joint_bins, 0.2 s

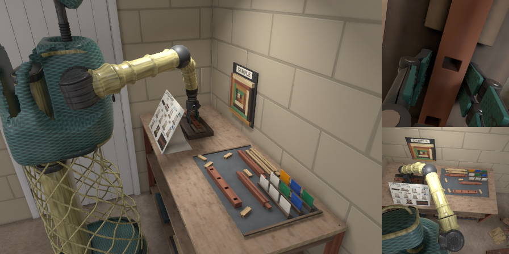R joints 100 -19 40 65 -53 -53 158, 739 290 859, 0 -6 -100, -100 3 0, 50. Torso joints 784. Base. Camera 125 -1334 1670, 31 84 -44, 94 -35 -2

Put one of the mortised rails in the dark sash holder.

136 130 129 136 130 128 129 113 128 128 128 128
